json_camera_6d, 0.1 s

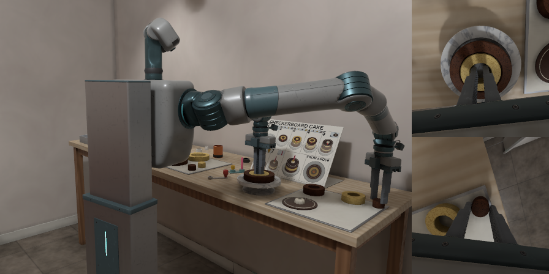R 651 231 1285, -1 99 16, 26 16 -95, 41. L 230 156 1480, -1 99 17, 69 12 -71, 13. Base. Camera 475, 1 -99 -17
{"right": {"position": [0.651, 0.231, 1.285], "rotation": [0.967, -0.032, 0.254, 0.255, 0.159, -0.954], "gripper": 0.041}, "left": {"position": [0.230, 0.156, 1.480], "rotation": [0.720, -0.109, 0.685, 0.694, 0.125, -0.709], "gripper": 0.013}, "base": [0.000, 0.000, 0.000]}

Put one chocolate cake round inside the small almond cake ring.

{"right": {"position": [0.651, 0.219, 1.282], "rotation": [0.967, -0.032, 0.254, 0.255, 0.159, -0.954], "gripper": 0.040}, "left": {"position": [0.230, 0.136, 1.478], "rotation": [0.720, -0.110, 0.685, 0.694, 0.125, -0.709], "gripper": 0.013}, "base": [0.000, 0.000, 0.000]}
